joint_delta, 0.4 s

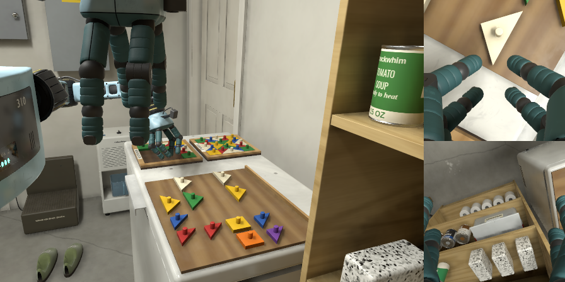R joints -17 137 46 89 137 -106 -57, 406 -266 399, 0 0 -100, 0 100 0, 112, tips 19 -66 131, 19 66 131, -19 66 131, -19 -66 131. L joints 120 113 -116 126 -88 75 -118, 372 387 100, 31 -27 -91, -67 -74 -1, 23, tips 19 19 131, 19 -19 131, -19 -19 131, -19 19 131. Torso joints 680. Base. Camera 473 -575 473, 4 95 -32, 100 -3 2

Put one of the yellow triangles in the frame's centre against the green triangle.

R500499500502500501500500 L490253415552545365523499i500500500m500499500r500500500 T501 B500500500
